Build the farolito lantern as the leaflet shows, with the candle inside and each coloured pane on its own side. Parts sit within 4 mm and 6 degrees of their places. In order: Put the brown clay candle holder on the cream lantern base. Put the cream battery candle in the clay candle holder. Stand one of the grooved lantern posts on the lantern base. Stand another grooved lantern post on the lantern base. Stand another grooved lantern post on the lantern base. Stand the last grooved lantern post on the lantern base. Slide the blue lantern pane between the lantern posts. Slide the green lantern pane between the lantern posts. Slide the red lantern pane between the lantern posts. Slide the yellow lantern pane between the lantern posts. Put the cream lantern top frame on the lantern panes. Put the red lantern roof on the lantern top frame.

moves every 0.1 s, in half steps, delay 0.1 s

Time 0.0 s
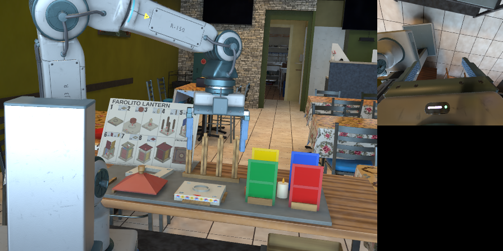C510 R515559491500600500600500503110e437487453

hold
B500500497
B499500489
B499500477
B498500465
B498500454
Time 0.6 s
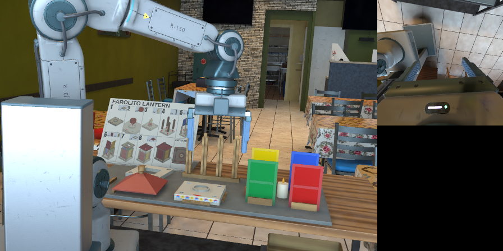C510 R516559487500600500600500499110e437487453

B497500445
R500500497 B497500437
B497500430
B496500424
B496500419
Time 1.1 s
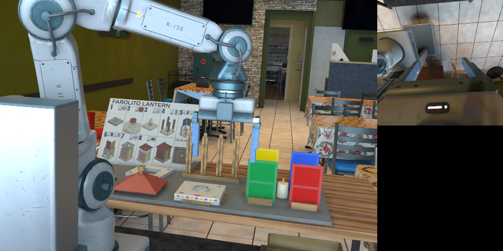C510 R518559469499600500598500478110e434487452

B496500417
B496500416
B495500417
B496500418
B496500422
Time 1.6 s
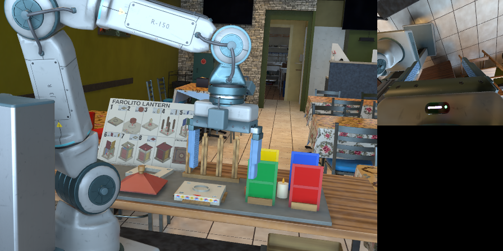C510 R514559443499600500587501451110e429487452

B496500428
B496500436
B497500444
B498500453
R501500501 B498500464
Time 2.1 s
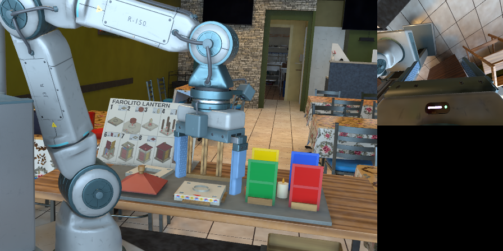C510 R506559425499600500573501431110e425487453

B499500475
B499500487
R501500501 B502500499
B507500513
B515501528
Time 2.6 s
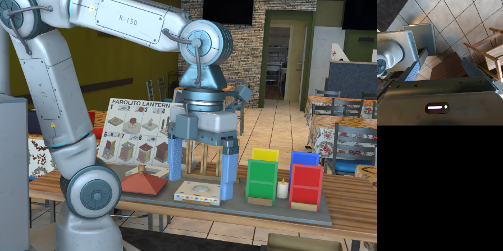C510 R504559421500600500568500427110e424487454

R503500503 B524501542
B532502554
B537502563
R500500503 B542503572
B545503576
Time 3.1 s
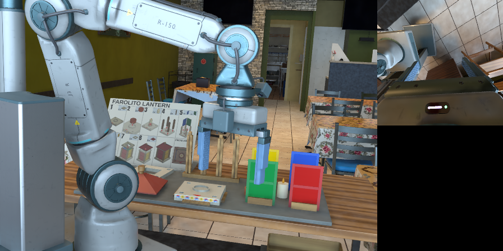C510 R520559444499600500580501440110e434487462

R500500503 B547504579
B547504579
B546504576
B544503570
B539503563
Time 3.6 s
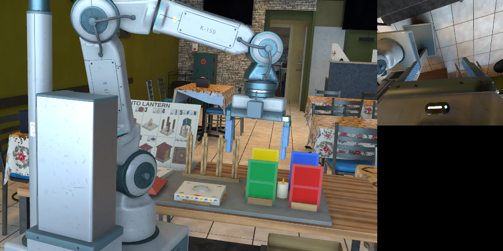C510 R537559487499600500594501465110e450487480

B533502554
B526502542
B518501528
B510501515
R500500494
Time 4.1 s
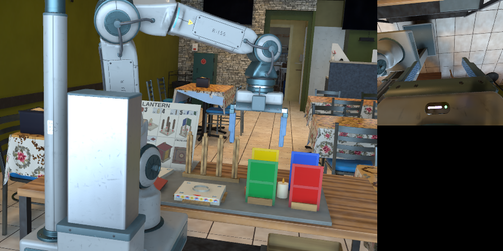C510 R542559514499600499598500480110e457487494

hold
hold
hold
hold
R502504521 B500500500
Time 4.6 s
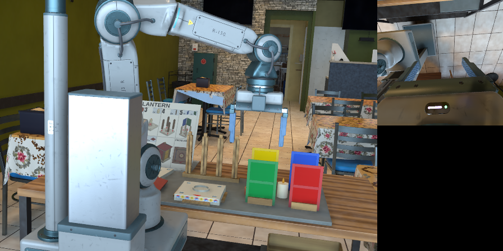C510 R542559514499600500598500481110e457487495

R507510545
R511518576
R515522596
R517522606500502500500
R518522610500502500460
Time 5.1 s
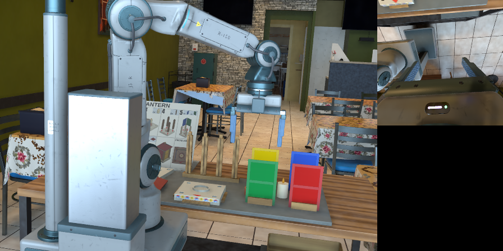C510 R544562530499600499598500480110e462484502

R517524608
R517524608
R517524608
R518524610
R518524610501502499500
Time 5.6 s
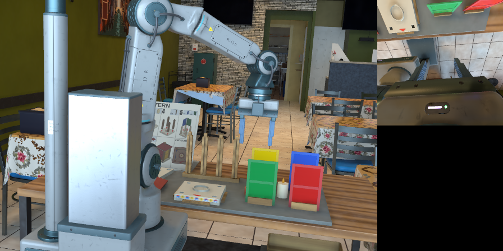C510 R549569558499600499598501479070e472482523

R517524608
R517524608
R517524608
R517524608
R517528606
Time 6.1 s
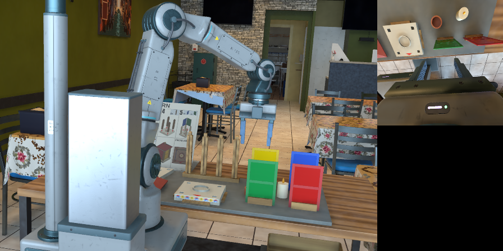C510 R554575587500600499598500479070e480486547

R514544597503502500500
R513564583
R509584558e521538569
R507600531
R503604511
